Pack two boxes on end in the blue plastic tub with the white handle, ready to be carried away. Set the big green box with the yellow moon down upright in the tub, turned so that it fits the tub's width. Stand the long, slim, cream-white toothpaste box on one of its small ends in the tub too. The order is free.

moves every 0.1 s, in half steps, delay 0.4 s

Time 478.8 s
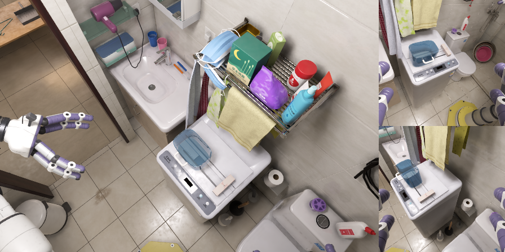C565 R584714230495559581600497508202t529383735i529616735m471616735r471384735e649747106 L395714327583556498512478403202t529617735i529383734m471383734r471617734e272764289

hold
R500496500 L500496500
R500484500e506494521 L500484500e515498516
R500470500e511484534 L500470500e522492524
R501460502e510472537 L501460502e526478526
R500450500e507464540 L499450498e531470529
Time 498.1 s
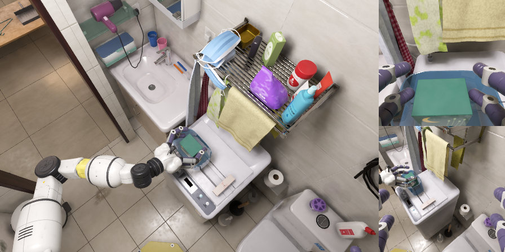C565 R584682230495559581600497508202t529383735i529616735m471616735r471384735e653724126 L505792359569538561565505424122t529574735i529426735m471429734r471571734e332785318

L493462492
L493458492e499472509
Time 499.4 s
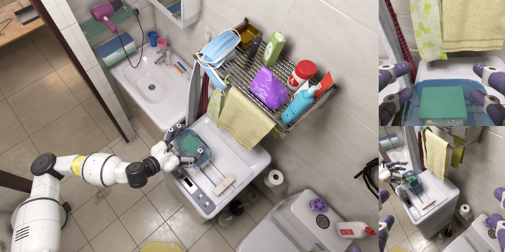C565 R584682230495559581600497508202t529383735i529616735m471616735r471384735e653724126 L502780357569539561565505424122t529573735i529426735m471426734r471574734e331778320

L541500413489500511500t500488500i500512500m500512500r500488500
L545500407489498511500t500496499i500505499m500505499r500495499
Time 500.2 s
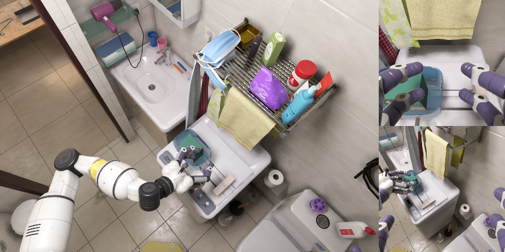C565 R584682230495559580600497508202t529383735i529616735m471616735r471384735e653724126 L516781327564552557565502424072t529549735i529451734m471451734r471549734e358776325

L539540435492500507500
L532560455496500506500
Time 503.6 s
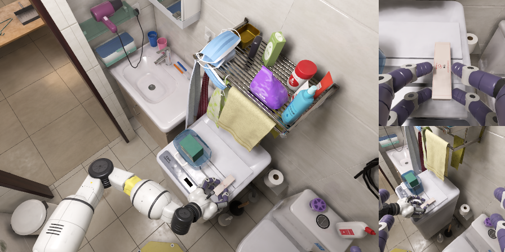C565 R584682230495559581600497508202t529383735i529616735m471616735r471384735e653724126 L541825303557565550566500425034t529529735i529470735m471469735r471532735e392792317

Lt500496498m500512496r500488496
Lt500505502i500493503m500503500r500497500
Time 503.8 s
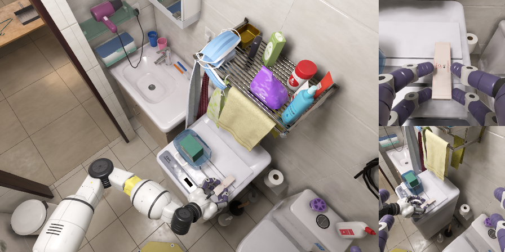C565 R584682230495559581600497508202t529383735i529616735m471616735r471384735e653724126 L541825303557565550566500425030t529528734i529472734m471469735r471531735e392792317

Lm500504500
Li500492503r500496500
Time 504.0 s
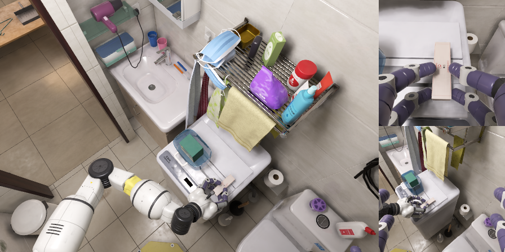C565 R584682230495559581600497508202t529383735i529616735m471616735r471384735e653724126 L541825303557565550566500425020t529524733i529478732m471469734r471530734e392792317

Lm500506500r500495500
Lr500494499
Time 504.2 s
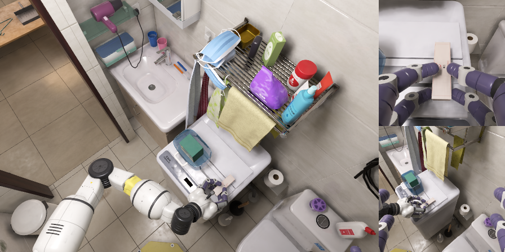C565 R584682230495559581600497508202t529383735i529616735m471616735r471384735e653724126 L541825303557565550566500424014t529521732i529482731m471470734r471530734e392792317

L500500500m500507499r500493499
L503492501499500503500
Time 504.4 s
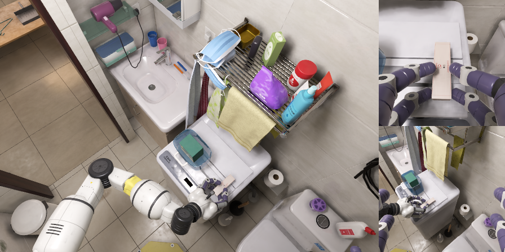C565 R584682230495559581600497508202t529383735i529616735m471616735r471384735e653724126 L541825303557565550566500425027t529527734i529474734m471469735r471531735e392792317

L505478502496500506500m500508498r500492498
L512458508491500510500r500491497
L519440514488500513500m500509497
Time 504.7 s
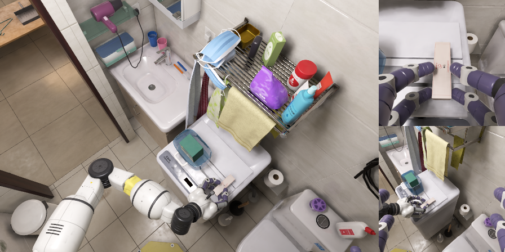C565 R584682230495559581600497508202t529383735i529616735m471616735r471384735e653724126 L541825302557565550566500425029t529527734i529473735m471469736r471531736e392792317

L531428524485500517500r500490497
L541420533484500519500m500510496r500490497
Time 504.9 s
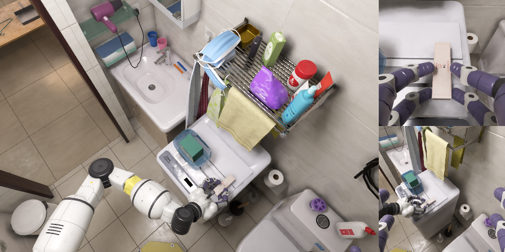C565 R584682230495559581600497508202t529383735i529616735m471616735r471384735e653724126 L541824303556566549566501424029t529527734i529473735m471469736r471531736e392791318

L548418539485502521500e571428494
L551418542486504519500m500511496r500489496
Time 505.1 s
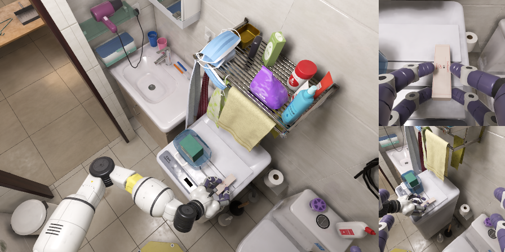C565 R584682230495559581600497508202t529383735i529616735m471616735r471384735e653724126 L542819304554570547566500424029t529527734i529473735m471469736r471531736e395788318

L543422537488508513500r500488496
L532416532495514509500m500512496
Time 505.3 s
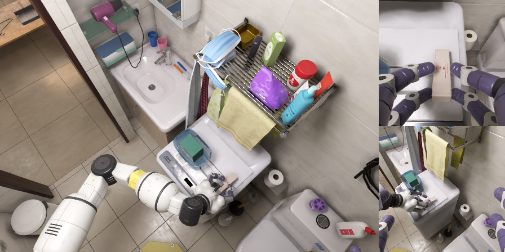C565 R584682230496559581600497508202t529383735i529616735m471616735r471384735e653724126 L545811306549576542565500424029t529527734i529473735m471470736r471530736e400781319

L512410525500522504500r500487496
L492406518503528501500m500513496
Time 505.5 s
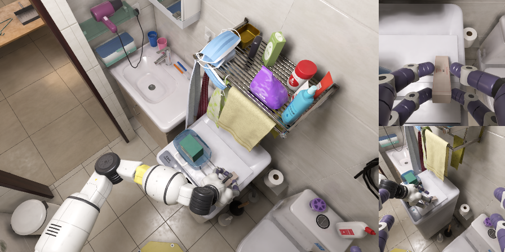C565 R584682230496559580600497508202t529383735i529616735m471616735r471384735e653724126 L551803311543583536564501423029t529527734i529473735m471470735r471530736e408773319

L473410513504530499500r500487495e464466518
L460412514504534499500m500513496r500486495e456472519
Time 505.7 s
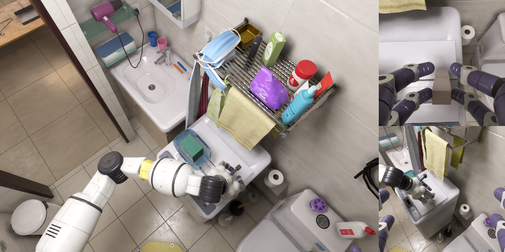C565 R584682230496559580600497508202t529383735i529616735m471616735r471384735e653724126 L555794314539587530561500421029t529527734i529473735m471470735r471530735e414765318

Re500500504 L451416513504536499500m500514495e451470522
L448418514502536499500r500486495e450470520
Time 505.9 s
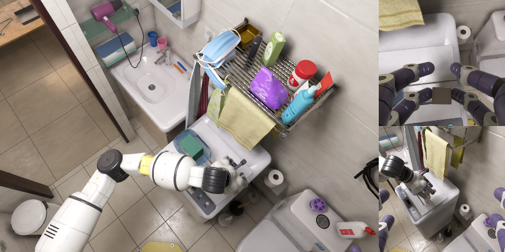C565 R584682230496559581600497508202t529383735i529616735m471616735r471384735e653724126 L556785316539588526553501415029t529527734i529473735m471470735r471530735e416757318

Re500502504 L448428514503536501500m500515495e456476519
L450430515503536501500r500486495
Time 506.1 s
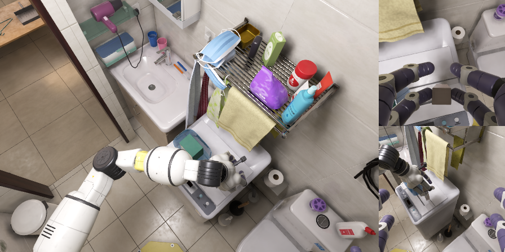C565 R584682230495559581600497508202t529383735i529616735m471616735r471384735e653724126 L552775317543588522542503409029t529527734i529473735m471470735r471529735e413753319

L452450515501536504500
L459460521501536502500m500515495r500486495
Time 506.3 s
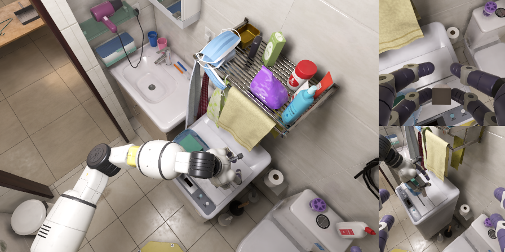C565 R584682229495559581600497508202t529383735i529616735m471616735r471384735e653724125 L547766318546587518529504404029t529527734i529473735m471470735r471529735e408749322

L464482523501536502500
L468498523501536504500m500515495r500486496
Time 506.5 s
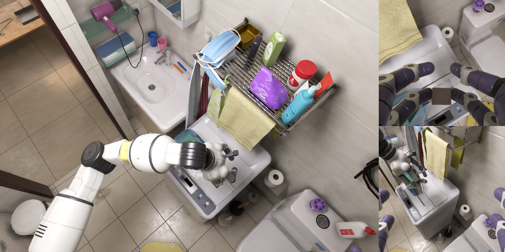C565 R584682230495559581600497508202t529383735i529616735m471616735r471384735e653724125 L541757319548587512515506401029t529527734i529473735m471471735r471529734e402746324

L473506524503534503500
L473508524503534503500m500516495
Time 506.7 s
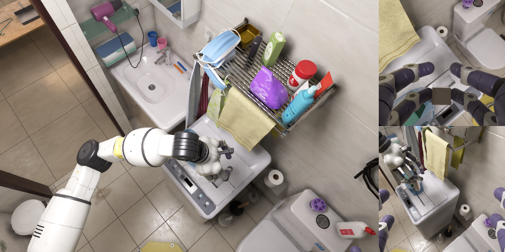C565 R584682230495559581600497508202t529383735i529616735m471616735r471384735e653724126 L536752321549587506501507400029t529527734i529473735m471471735r471528734e398744325

L472508522503534501500
L473506524503536501500r500484495
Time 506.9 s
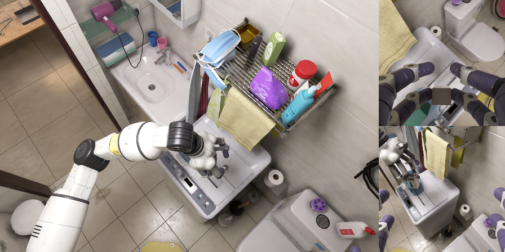C565 R584682230495559581600497508202t529383735i529616735m471616735r471384735e653724126 L533751323549587500487507401029t529527734i529473735m471471734r471528734e395744326

L473506524503536503500m500517495r500483495
L473506524503536503500
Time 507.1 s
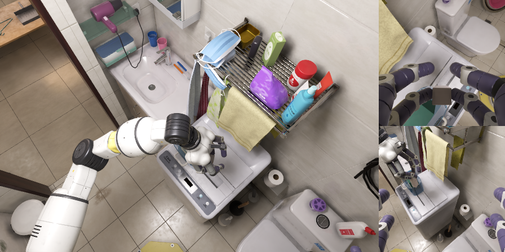C565 R584682230495559581600497508202t529383735i529616735m471616735r471384735e653724126 L530751325548588494473508404029t529527734i529473735m471471735r471529735e393745326

L474508521503534503500m500518494r500482494e496484501
Re500500500 L476508520503532503500e492472501
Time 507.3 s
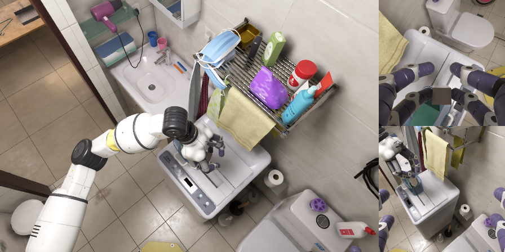C565 R584682230495559581600497508202t529383735i529616735m471616735r471384735e653724126 L526752327547588489460509409029t529527734i529473735m471470735r471530735e391746327

L478504520503528503500m500519494r500481494e494474500
R500500500 L482502516503522503500r500481493e496474500
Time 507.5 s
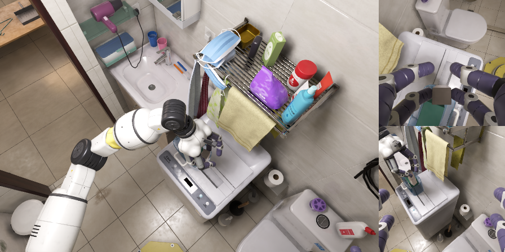C565 R584682230495559581600497508202t529383735i529616735m471616735r471384735e653724126 L523753329544588483447510416029t529527734i529473735m471470735r471530735e391746327

L488502509503516503500m500520494r500480493e496472500
L491500506503510501500m500520493e492474501
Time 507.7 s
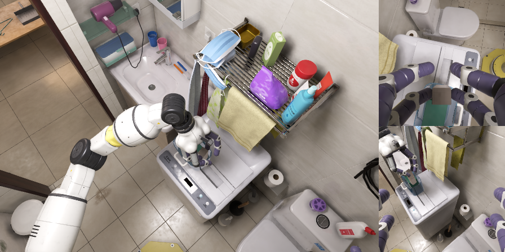C565 R584682230495559581600497508202t529383735i529616735m471616735r471384735e653724126 L520754331541588478436510424029t529527734i529473735m471470735r471530735e390745327

Lm500521493r500480493
Lr500479493
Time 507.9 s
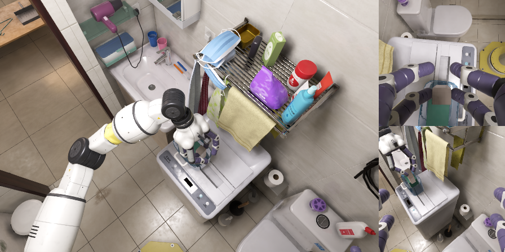C565 R584682230495559581600497508202t529383735i529616735m471616735r471384735e653724126 L518754333538589474428511431029t529527734i529473735m471470735r471530735e389742327

hold
L501500502m500522492r500478492
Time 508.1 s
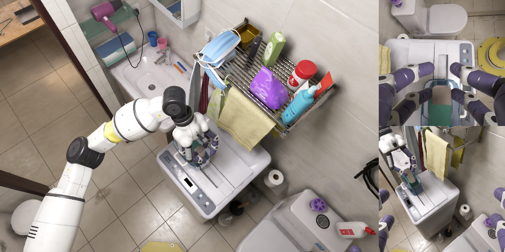C565 R584682230495559581600497508202t529383735i529616735m471616735r471384735e653724126 L516755334536589473424511435029t529527734i529473735m471470735r471530735e389740327

hold
hold
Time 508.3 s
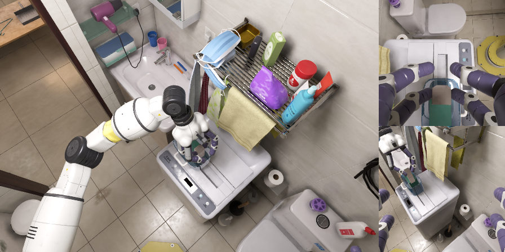C565 R584682230495559581600497508202t529383735i529616735m471616735r471384735e653724126 L516754334536589473424511436029t529527734i529473735m471470735r471530735e388738327

Lm500523492r500477492
L500502500
L502506499r500477491
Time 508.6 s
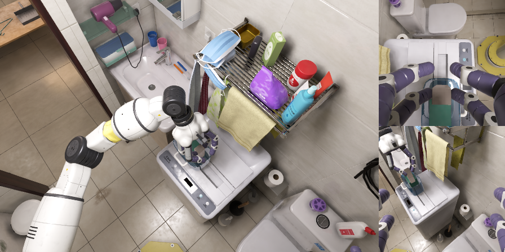C565 R584682230495559581600497508202t529383735i529616735m471616735r471384735e653724126 L516755334536589473424511436029t529527734i529473735m471470735r471530735e388738327

L504514499500502500500m500524491r500476491
L504526499
L504540500499500498500m500525491r500476491
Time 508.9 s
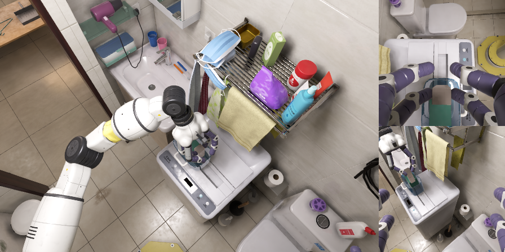C565 R584682230495559581600497508202t529383735i529616735m471616735r471384735e653724126 L516755334536589473424511436029t529527734i529473735m471470735r471530735e388738327

L505554502r500475491
L506562504
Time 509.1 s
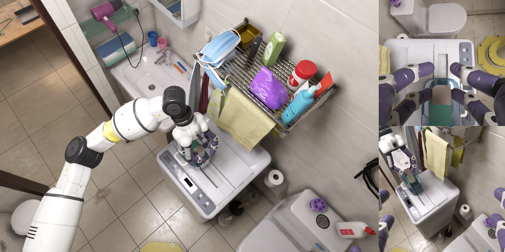C565 R584682230495559581600497508202t529383735i529616735m471616735r471384735e653724126 L516755334536589473424511436029t529527734i529473735m471470735r471530735e388739327

L507570506m500526490
L507570506r500474490
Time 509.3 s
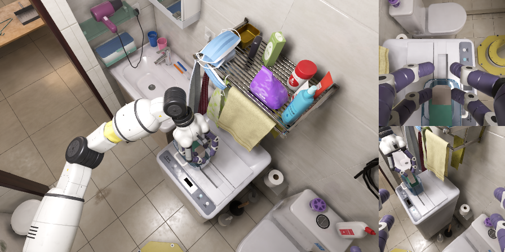C565 R584682230495559581600497508202t529383735i529616735m471616735r471384735e653724126 L517758334536589473423511437029t529527734i529473735m471470735r471530735e388740327

L505570507
L504566505m500527490
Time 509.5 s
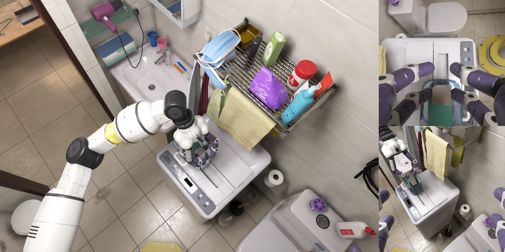C565 R584682230495559581600497508202t529383735i529616735m471616735r471384735e653724126 L517763334536589473424511436029t529527734i529473735m471470735r471530735e387744327

L504564505r500473490
L504556505
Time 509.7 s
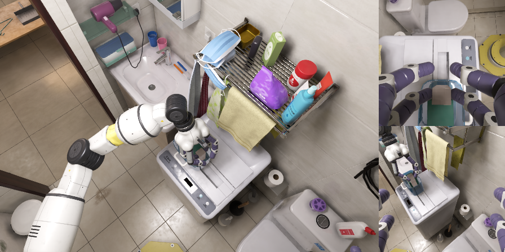C565 R584682230495559581600497508202t529383735i529616735m471616735r471384735e653724126 L518771335536589472424511436029t529527734i529473735m471470735r471530735e386748328

L501546504500500500500m500528489
L501532504r500472489
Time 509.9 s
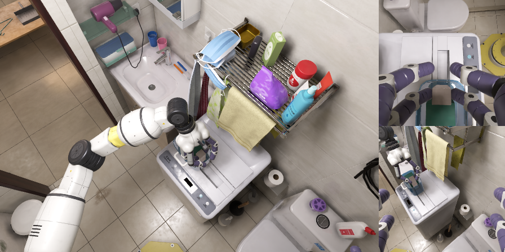C565 R584682230495559581600497508202t529383735i529616735m471616735r471384735e653724126 L519779335536589472424511436029t529527734i529473735m471470735r471530735e385753327

L501524502
L501514502m500529489
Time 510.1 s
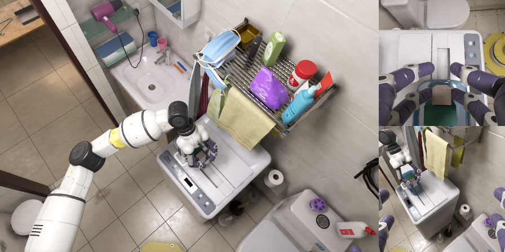C565 R584682230495559581600497508202t529383735i529616735m471616735r471384735e653724126 L519786336536589472424511436029t529527734i529473735m471470735r471530735e385756327

L500506500r500471489
L500502500m500529488
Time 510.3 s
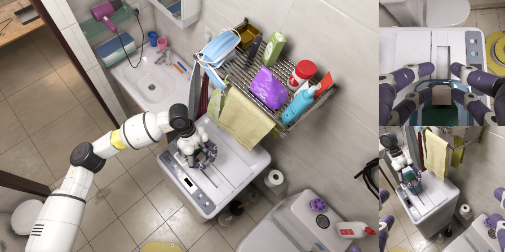C565 R584682230495559581600497508202t529383735i529616735m471616735r471384735e653724126 L520791336536589472423511437029t529527734i529473735m471470735r471530735e384759327

Lm500530488
Lr500470488
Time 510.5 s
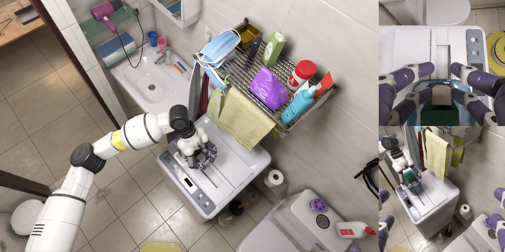C565 R584682230495559581600497508202t529383735i529616735m471616735r471384735e653724126 L520794336536589472424511437029t529527734i529473735m471470735r471530735e384761327

hold
L500498500
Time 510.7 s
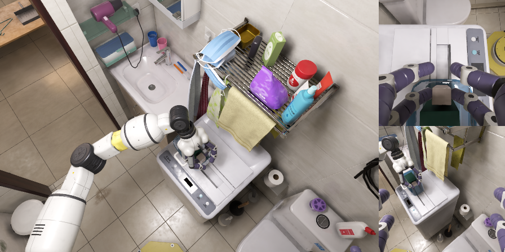C565 R584682230495559581600497508202t529383735i529616735m471616735r471384735e653724126 L520795336536589472424511436029t529527734i529473735m471470735r471530735e384761327

Lm500531488r500469488
hold
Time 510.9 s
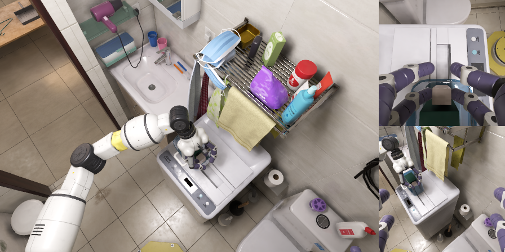C565 R584682230495559581600497508202t529383735i529616735m471616735r471384735e653724126 L520796336536589472424511436029t529527734i529473735m471471735r471530735e384761327

L500498500m500531487
Lm500532487r500468487
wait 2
Lr500467487
L500500500t500506500i500494500m500527488r500473488
Lt500508500i500491500m500523489r500476489
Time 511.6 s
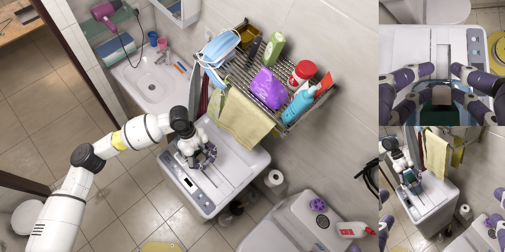C565 R584682230495559581600497508202t529383735i529616735m471616735r471384735e653724126 L520795336536589472424511436029t529527734i529473735m471471735r471530735e384761327

Lt500507500m500522489r500478489
L500500500i500496500m500521490r500479490
Lm500520491r500480491
Lm500519492r500481492
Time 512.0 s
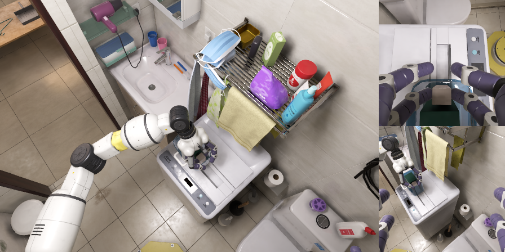C565 R584682230495559581600497508202t529383735i529616735m471616735r471384735e653724126 L520795336536589472424511436035t529531735i529470735m471471734r471530734e384761327

Lt500505500i500495500m500512494r500487494
L500492500t500507500i500493500m500508495r500491495
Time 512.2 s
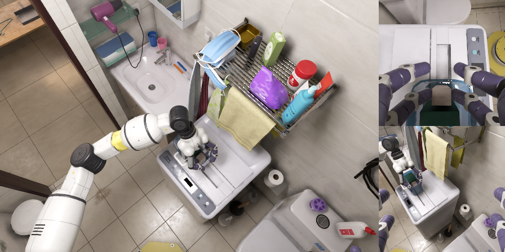C565 R584682230495559581600497508202t529383735i529616735m471616735r471384735e653724126 L520795336536589472424511436045t529535735i529465735m471470733r471530733e384761327

L498484501m500506496r500494496
L497472499m500504498r500496497
L497462497m500502499r500498499
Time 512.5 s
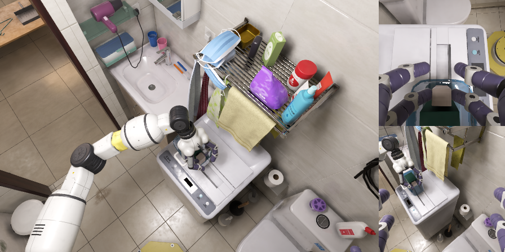C565 R584682230495559581600497508202t529383735i529616735m471616735r471384735e653724126 L520796336536589472424511436046t529536735i529464735m471470732r471530732e384761327

L492448497m500500501r500501500
L485438500m500498501r500502501
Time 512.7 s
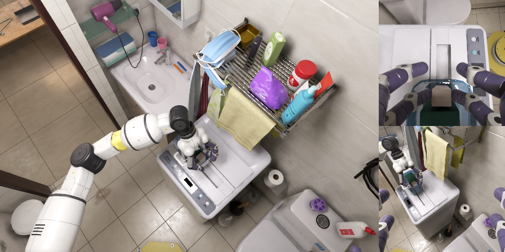C565 R584682230495559581600497508202t529383735i529616735m471616735r471384735e653724126 L520795336536589472424511436057t529541735i529459735m471469731r471530731e384761327

L475428503m500496502r500504502
L468424506m500492502r500507503
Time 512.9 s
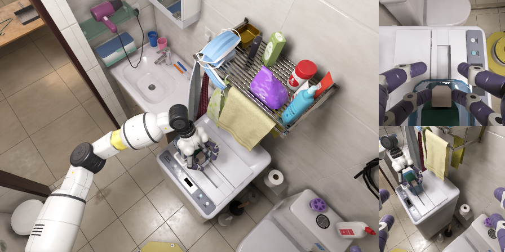C565 R584682230495559581600497508202t529383735i529616735m471616735r471384735e653724126 L520791336537589472424511436060t529543735i529457735m471469730r471531730e384760327

L461426511m500491503r500509503
L458426512m500493502r500507502
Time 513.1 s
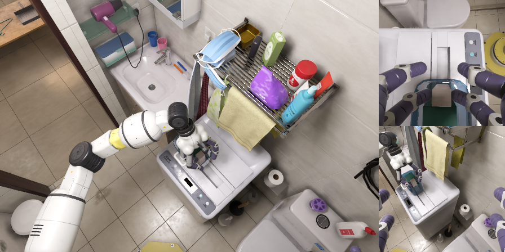C565 R584682230495559581600497508202t529383735i529616735m471616735r471384735e653724126 L519786336537589472424511436060t529543735i529457735m471468731r471532731e384757327

L461438511
L465450509
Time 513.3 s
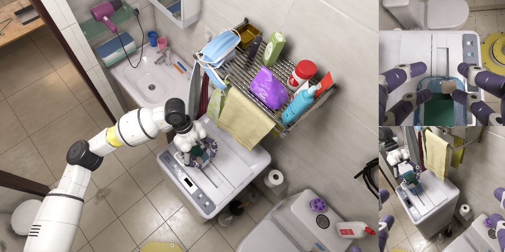C565 R584682230495559581600497508202t529383735i529616735m471616735r471384735e653724126 L516777336537589473424512436060t529543735i529457735m471466732r471534732e383753328

L477466507r500501500
L485478506
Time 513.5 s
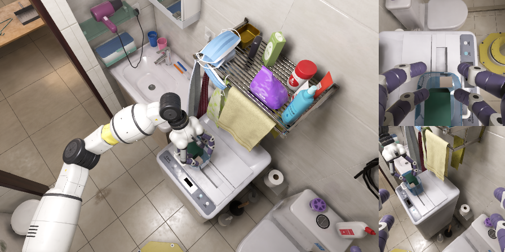C565 R584682230495559581600497508202t529383735i529616735m471616735r471384735e653724126 L511769338537589473424512436060t529543735i529457735m471460734r471540734e381749328

L494492502
hold
